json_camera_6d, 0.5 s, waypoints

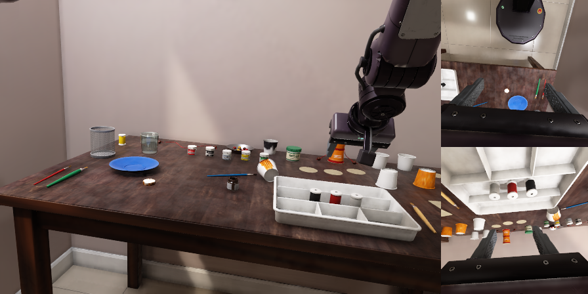R 285 13 699, 9 48 87, -98 -11 16, 65. L -249 -260 509, -7 97 24, -98 -11 16, 110. Camera 317, 7 -97 -24
{"right": {"position": [0.285, 0.013, 0.699], "rotation": [-0.169, 0.873, -0.458, -0.982, -0.107, 0.158], "gripper": 0.065}, "left": {"position": [-0.249, -0.260, 0.509], "rotation": [-0.176, 0.221, -0.959, -0.982, -0.107, 0.156], "gripper": 0.110}}

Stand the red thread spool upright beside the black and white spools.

{"right": {"position": [0.285, 0.012, 0.700], "rotation": [-0.165, 0.875, -0.455, -0.982, -0.102, 0.159], "gripper": 0.110}, "left": {"position": [-0.248, -0.260, 0.511], "rotation": [-0.176, 0.221, -0.959, -0.982, -0.106, 0.156], "gripper": 0.110}}
